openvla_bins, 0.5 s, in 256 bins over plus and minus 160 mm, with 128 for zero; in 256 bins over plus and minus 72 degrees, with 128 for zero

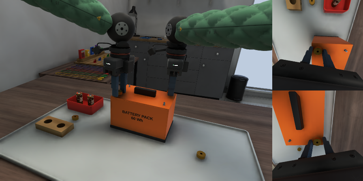R 127 -1 639, -6 92 38, 17 -36 92, 33. L -59 2 610, -6 93 37, 54 -29 79, 33. Camera 389, 5 -92 -38

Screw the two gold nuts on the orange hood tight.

128 128 128 131 87 111 30 128 128 128 126 162 141 33
